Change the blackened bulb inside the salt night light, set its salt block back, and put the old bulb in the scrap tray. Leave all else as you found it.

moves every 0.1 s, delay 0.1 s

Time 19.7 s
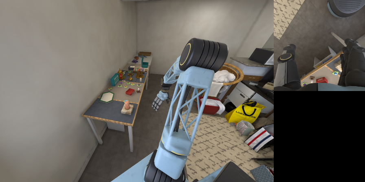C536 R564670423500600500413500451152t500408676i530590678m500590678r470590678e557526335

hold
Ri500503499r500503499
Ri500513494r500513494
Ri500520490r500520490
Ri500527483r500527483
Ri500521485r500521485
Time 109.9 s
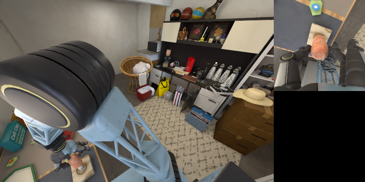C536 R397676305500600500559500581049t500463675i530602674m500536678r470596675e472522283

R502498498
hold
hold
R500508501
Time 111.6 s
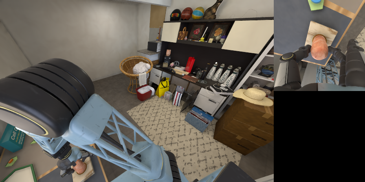C536 R398695303500600500559500581049t500463675i530602674m500535678r470594676e459530284

R500499500
hold
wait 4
Rt500525493i500506497m500461486
R501501501500499500500t500512497i500503498m500481495
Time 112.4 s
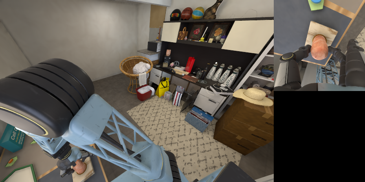C536 R398695303500600500559500581049t500463675i530602674m500535678r470594676e459530284

R501501501500498500500t500499500i500499500m500499500
R501501501500498500500i500496503m500501500
R501501501500498500500i500495503
R501501500500497500500t500501500m500501500
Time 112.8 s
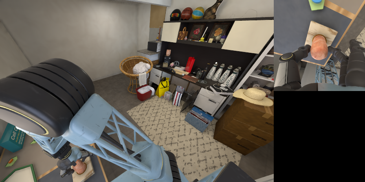C536 R398695303500600500557500582052t500461676i530602673m500537678r470594676e459530284

R501501500500497500500t500499500i500501499m500501500r500504498
R500500500500498500500t500495500i500508496m500505500r500509496
R500498500500498500500t500490500i500516490m500510500r500515492
R500490500t500488500i500518487m500511500r500516490
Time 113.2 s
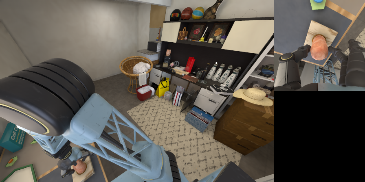C536 R398695304500600500554500584056t500459676i530602674m500539678r470598674e459530285

R500480500t500492500i500512491m500507500r500515490
R500469500i500510492r500511492
R502461500i500507494r500508495
R508456499r500506496
